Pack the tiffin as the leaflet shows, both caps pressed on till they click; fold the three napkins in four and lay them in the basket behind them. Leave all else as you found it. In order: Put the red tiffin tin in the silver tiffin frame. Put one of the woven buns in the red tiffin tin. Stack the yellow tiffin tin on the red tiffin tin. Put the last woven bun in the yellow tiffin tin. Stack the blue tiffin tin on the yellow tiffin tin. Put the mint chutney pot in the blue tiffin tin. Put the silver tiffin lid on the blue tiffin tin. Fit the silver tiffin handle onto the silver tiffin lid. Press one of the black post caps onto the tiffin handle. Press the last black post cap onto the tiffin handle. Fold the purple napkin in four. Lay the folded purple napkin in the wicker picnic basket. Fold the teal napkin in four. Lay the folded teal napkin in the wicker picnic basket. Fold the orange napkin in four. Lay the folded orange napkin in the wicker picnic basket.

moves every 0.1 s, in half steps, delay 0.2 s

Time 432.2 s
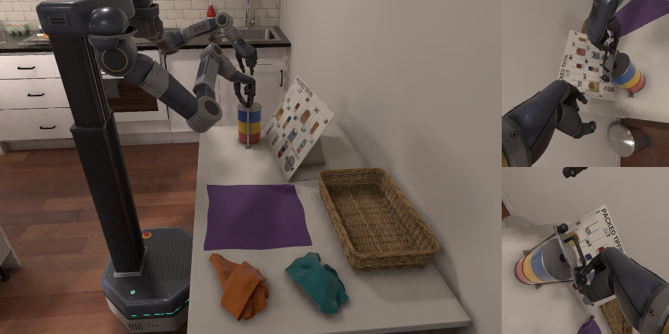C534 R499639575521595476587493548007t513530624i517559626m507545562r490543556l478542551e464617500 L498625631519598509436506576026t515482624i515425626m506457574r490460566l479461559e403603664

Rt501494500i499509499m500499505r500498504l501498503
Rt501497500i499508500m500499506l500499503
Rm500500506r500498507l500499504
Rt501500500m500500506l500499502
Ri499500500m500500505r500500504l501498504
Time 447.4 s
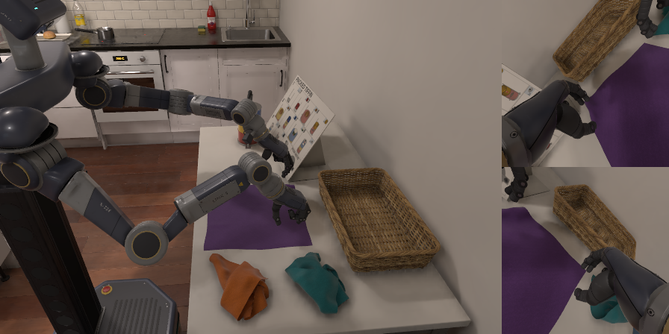C534 R531671436497600499596503529042t515519624i524576625m506576625r490540566l479539559e444644388 L525669494498600500401498514043t515481624i524423625m506423625r490460566l479461560e436626546

R522550504 L526554498
R516544501m501500500 L518550502
R510530501 L512536501
R504516500 L506520501
R500506500 L502506500500500500500
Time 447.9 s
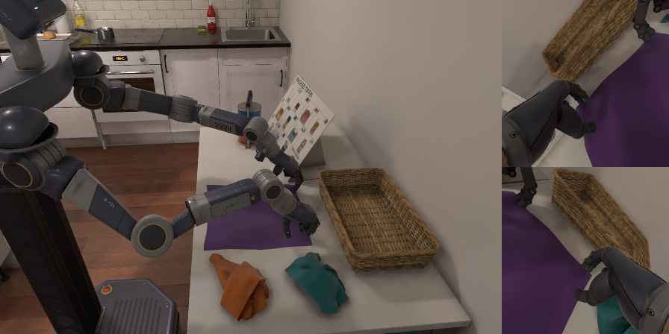C534 R539684436498600499595502531044t515517624i524576625m506577625r490540566l479539559e446643392 L534684492498600500401498514045t515483625i524423626m506423625r490460566l479461559e440629537

L498500502
hold
R498498500
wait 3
R498496502
hold
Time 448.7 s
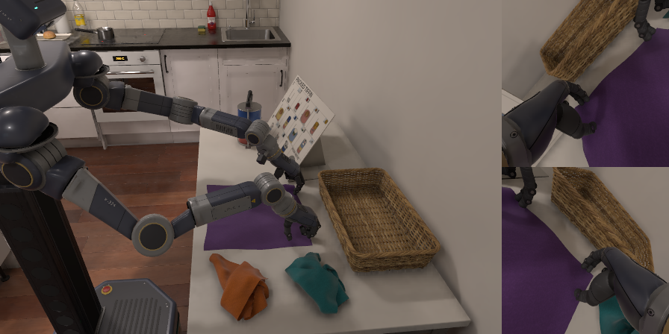C534 R539686436498600499595502531044t515517624i524576625m507577625r490540566l479539559e446643393 L535685492498600500401498514045t515483625i524424626m506423625r490460566l479461559e440629535

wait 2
L498500500
R496502500 L498502500
L496504500
R498502500 L496504500
R498502500
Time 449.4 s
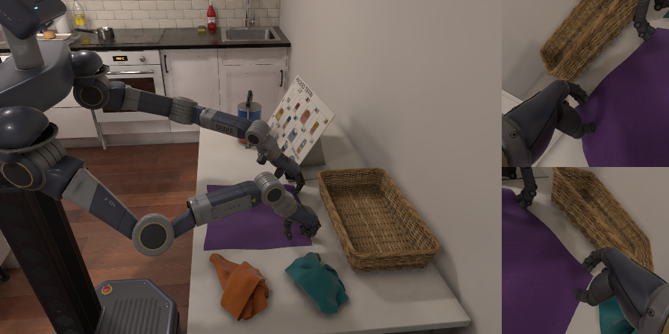C534 R539686437498600499595502531044t515517624i524576625m507577625r490540566l479539559e446643393 L535686492498600500401498514045t515483625i524424626m506423625r490460566l479461559e440629535

L498502500
R496500500t500503500i500499500m500499500 L496502500t500497500i500502500m500501500
R494500497t500509499i500496499m499496499r500500499l500500499 L494502499t500491499i500505499m500504499r500500498l500500499
R494500497t500501500i500499500m500499500r500500501l500500501 L494500501t500498500i500501500m500501500r499500500l499500500
R492500499t501511498i500494499m500494499r500500499l500500499 L492498501t501490498i500506499m500506499r500500499l500500499
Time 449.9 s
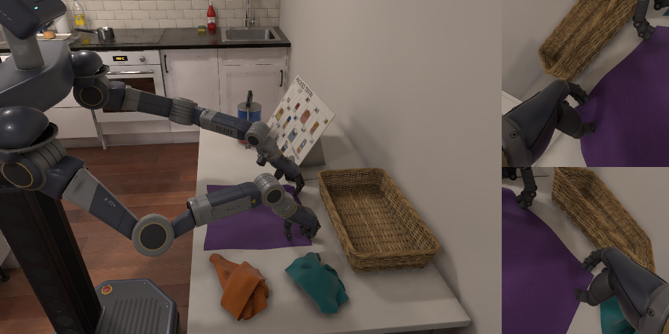C534 R539686437498600499595502531044t515517624i524576625m507576625r490540566l479539559e446643393 L534687492498600500401498514044t515483625i524424626m506423625r490460566l479461559e440630535

R492500499t500501501i500498501m500498501r500500501l500500501 L492498501t500499500i500502500m500502500r500500501l500500501
R492500497t500499500i500500501m500500501 L492502501t500498500i500501500m500501500
R492498497t500507499i500496500m500496500r500501499l500500499 L492502499t500491498i499505499m500505499r500499498l500500499
Rt500501500i500496500m500497500r500501500l501500500 L492500499t499500501i500502501m500502501r500499500l501500500
R494498497t500503501i500494500m500495500 L492500501t500499501i500503501m500504501
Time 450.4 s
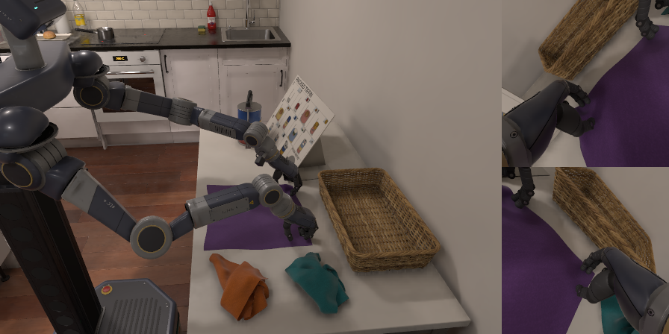C534 R538687436498600499595502531033t515524624i524572626m506572625r490540566l479539559e445644393 L533687493498600500401498514032t516475624i524429625m506428625r490460566l479461560e439631536

R494498497t500499501i500499500m500499500r500500501l500500501 L492500501i501503501m500503501r500500501l500500501
R492498499t501510497i499494498m500494498r500500498l500501499 L492504501t500497500i500505500m500505500
R492498499t500502500i500498500m500499500r500499500l500501500 L492506501t500495499i500504499m500503499
Rt500509498i500494499m500496499r500500499l500500499 L492506501t501481494i499509497m500509496r500500498l500499498
R494500499t499497502i501500501m500499501r500500501l500499501 L492506501t503470488i498515495m499514494r500500497l501500497
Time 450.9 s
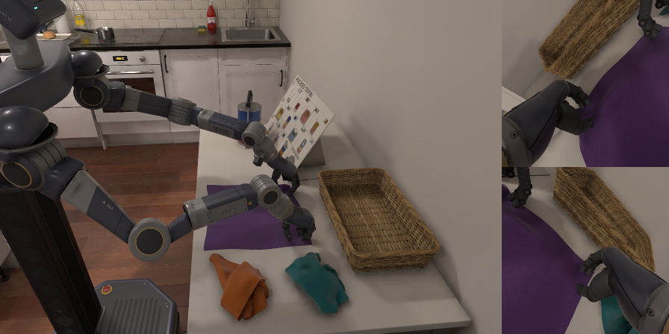C534 R537687436498600499595502531022t516529624i523566625m506567625r490541566l479539559e444645392 L532687492499600500401499514024t515472625i524434626m506434625r490459566l479461560e439631537

R492500499t499501501i500496500m500496501 L492504501t504471487i498515495m499514494l501500497
R492498497t499500501m500497501l500500501 L492502501t503481491r500500497l501499497
R494498497t500504500i500495500m500495500 L490504501t503481491i498512496m500509497r500500497l501500498
R494498497t500504500i500496500m500495500 L490506499t503481490i498513495l500500498
R494498499t500504500i500496500m500495500 L492506501t503480490i498514495m500510496r500500497l500500498
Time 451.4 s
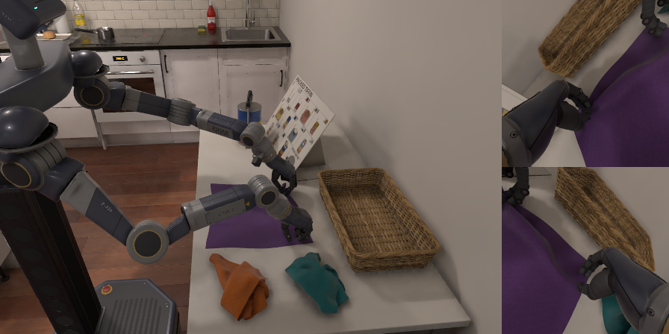C534 R535687435498600499595502531014t515533624i524561625m506562625r490540566l479539560e443646391 L531688493499600500401499514000t516455620i523441623m505443622r490459563l479461556e438632538

R494498499t500504500i500495500m500495500 L492506501t503479489i498515495m500511495l500500498
R494500497t500505500i500495500m500495500 L492506501r500499497l500499498
Rt500504500i500495500m500495500 Lt502478489i497515495m499511495l500499498
R498502500t500504500m500498500 Li497516494r499499498
R498506502t501511496i499494498m499494497r500500499l500500499 Lm499511495l500499499
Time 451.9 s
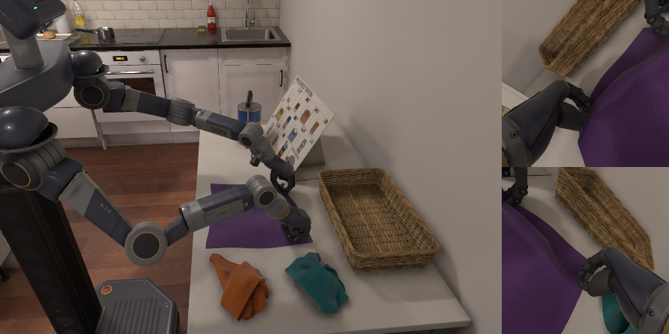C534 R534687435498600499595502530000t515539624i524554625m506554625r490540566l478539560e442647390 L530688493499600500401499514000t517455620i524442624m507445622r491459558l479460553e437633539

Rt502522490i497489495m499489494r500500497l501500497 L496508502t503477488m500511495r499499499l500499499
Rt504532483i495484492m498484491 Li497517493m499512494
Rt505531483i495484492m499485491r500500497l501501497 Lt502476487r500498499
Rr500500497l501500497 Lm499512494
Ri493488494r500500497l500500498
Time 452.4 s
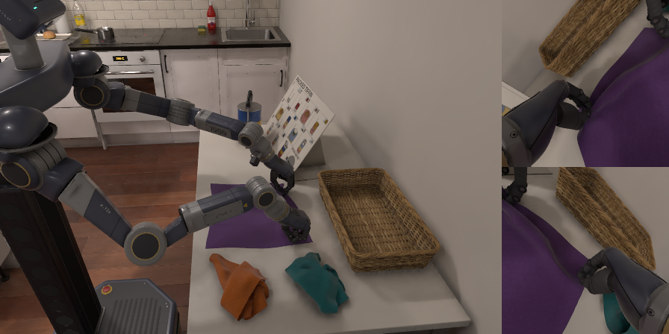C534 R534687435498600499595502531000t515546623i525550625m507550624r490540564l479539557e442647390 L530687493499600500401499514000t517455621i524443625m506446623r490458556l478458551e437633539

Rt503523486r500500497l500500498
Rt503517489m500494497r500500497l500500498 Li495515494
Rt503515491i495491496l500501498
Rt502510494i495493497m500497499r500501497l500501498
R500496500t503514491i495491496m500496497 Lt503476487i497516493
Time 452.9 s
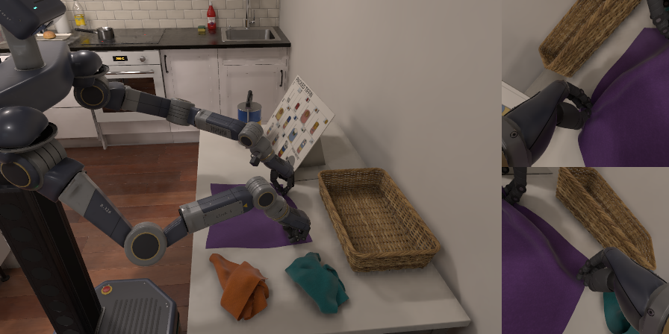C534 R534688435498600499595502531000t516558618i525545623m505541619r491540559l479540554e442647390 L530687493499600500401499514000t517454621i525444624m506447623r490457556l478458551e437633539

R500494500t502510494i495493497m500498499r499500500
R500490500t500498501i498499498m500505502r499500503l501498502
R500488500t498480507i500513502m501517505r500499508l500499506 Lt502475487m499512494
R502490502i502509501m501513505l500499505
R504492504t498474506i502512501m500519505
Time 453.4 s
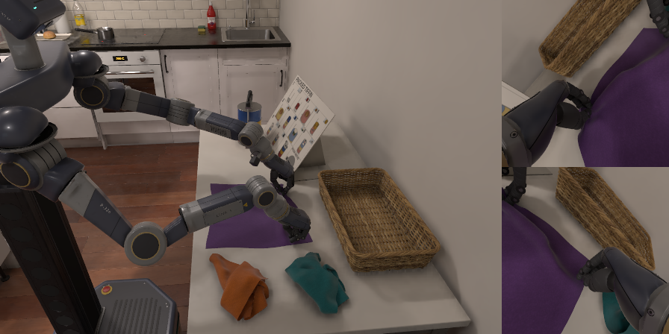C534 R534687435498600499595502531000t516557618i524547624m505541620r490540558l479540552e442647390 L529687493499600500401499514000t517454621i524444625m506447623r490457556l478458551e437633539

R505496507t497478506i501509502m500514506r500500502l500500502 Li496516493
R507498507t497472506i503513503m500520507r500500502
R507498507t496476507i503511504m499515508l500500502 Lt504475486
R508498505t496468507i503518504m499524509 Lm502512493
R508500505t496475507i503513504m499518509 Li495514494
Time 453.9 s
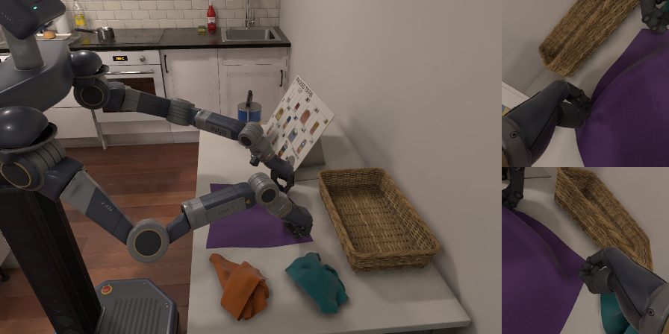C534 R536685436498600499595502530000t516556617i524551622m505545617r490540565l478539558e444646392 L530688493499600500401499514000t516453621i525446624m503447623r490457556l478458551e437633539

R507500507t498485501i500508501m501512502
R505498507t500498500i498500500m501501500 Lm498513493
R505498507t501491500i499507499m501508499 Lt503475486i495516493
R507500507t501499500i498500499m501500499
R507500507t501492500i499508499m501508500
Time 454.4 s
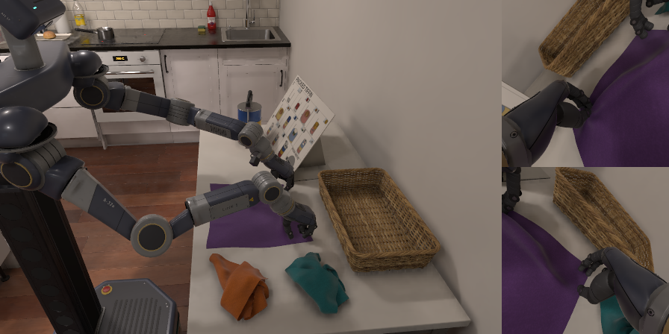C534 R538685437498600499595502531027t512526623i527568627m505568626r490540566l478539560e445644394 L529687493499600500401499514000t516453621i525445625m505447624r490457556l478458551e437633539

R508498505t501498500i499502499m501502500
R506502505t501494501i499506500m500507501
R504508504m500504500
R502508502t501497501i499503500m500503500
R500506500
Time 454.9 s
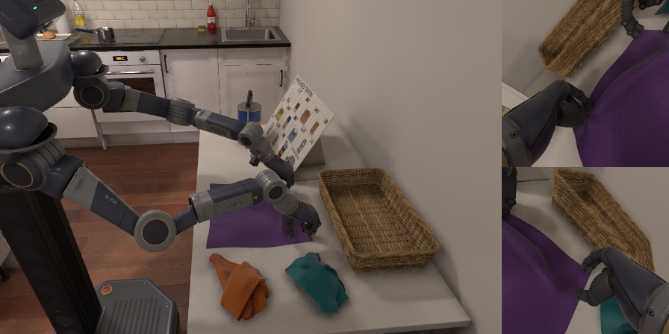C534 R540685439498600499595502531039t514520624i525574625m506574625r490540566l478539560e447642396 L529687493499600500401499514000t515452621i524446625m502449623r490457556l478458551e437633539

R498504500t501500500
hold
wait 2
R498502500
R498504500
R498504500
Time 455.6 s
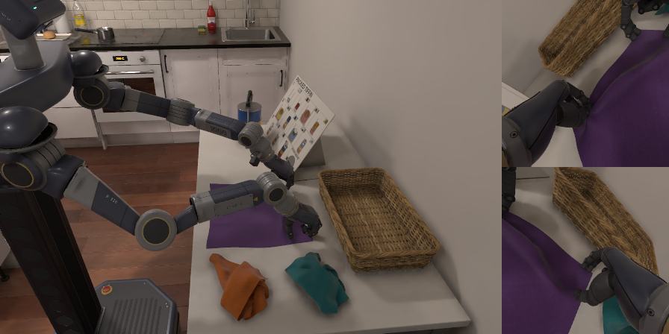C534 R541687439498600499595502531045t515517624i524577625m506577625r490540566l478539560e447642396 L529687493499600500401499514000t515452621i524446625m502449623r490457556l478458551e437633539

R498506500
R498508500
hold
R496508500
R496510500
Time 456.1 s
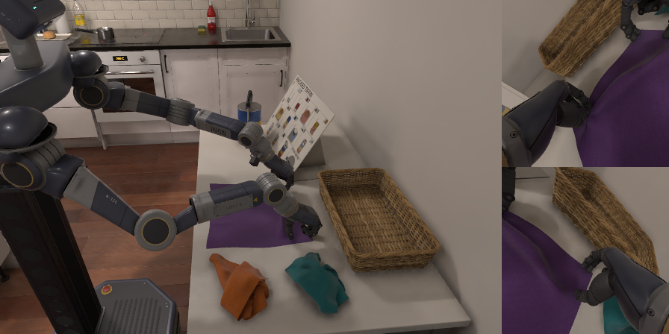C534 R541687439499600500595501531044t515517624i524576625m506576625r490540566l478539560e447642396 L529687493499600500401499514000t515452621i524446625m502449623r490457556l478458551e437633539

hold
Rm501501501
R496508500
Rt500502500i500499501m500500501
Rt500506499i500498500m500498500r500500499
R494508499t501514498i499494499m500494499r500500497l501500498
R490508497t502524495i499488498m500488497
R490508497t502527492i499485497m499486496r500500497l501501497
R492506497t499493502i501499501m500500501r500500502l500500502
R492506497t498486505i501504502m500504503
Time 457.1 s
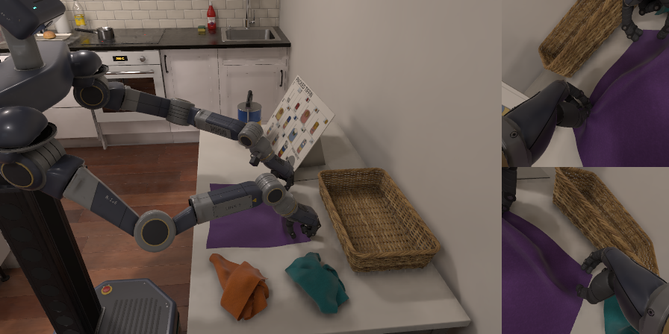C534 R540688439499600500595501531025t516530623i523571625m506570624r490540564l479539558e446643396 L529687493499600500401499514000t515452621i524446625m502449623r490457556l478458551e437633539

R492506497i501505502m500505503r500500502l500500502
R492508497t500497501m500501501
R492510497t500502500i500500501m500499500
R490510497t501508498i500497500m500496499r500501498l500500498
R490510497t501516495i499492498m500492497r500500497
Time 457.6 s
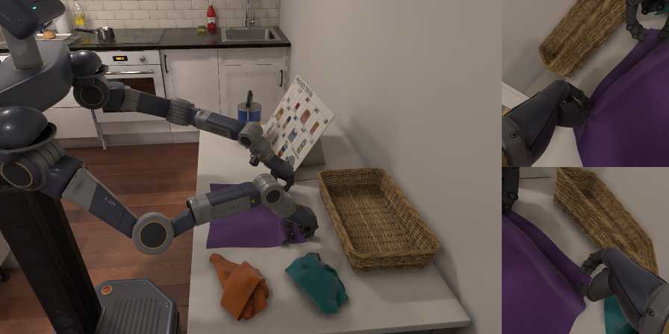C534 R539687439499600500595501531020t515531624i523566625m506567625r490540566l479539559e446644395 L529687493499600500401499514000t515452621i524446625m502449623r490457556l478458551e437633539

R490510497t502523491i499488496m500488496l501500497
R490510497t503524488i498486495m499488495r500500497
R500498500500500500500t499486505i501503502m500502503r499500503l500500502 L500500500500500500500
R502498500t499491505i500503502m500504503r499500503
Rt501505499i500496499m500497500r500501500l499500500
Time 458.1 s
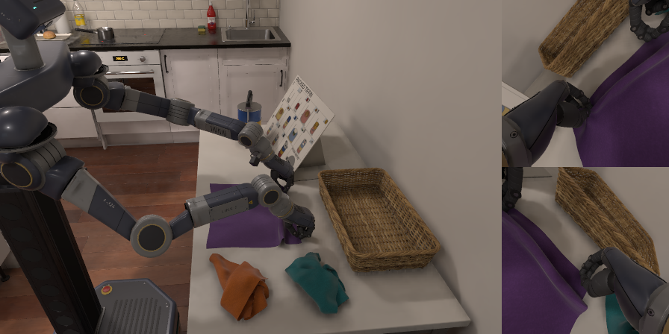C534 R538688438499600500595501531000t516550618i523558622m506556621r491540562l479539556e444645394 L529687493499600500401499514000t515452621i524446625m502449623r490457556l478458551e437633539

Rt503525488i498489496m500488494r500500497l500500497
Rt503524488m500488494r500500497l501501497
Rt499484505i501505503m500507504r500500502l500500502
Ri502505503m500508504r500500502
Ri502506502r500500502l500500502
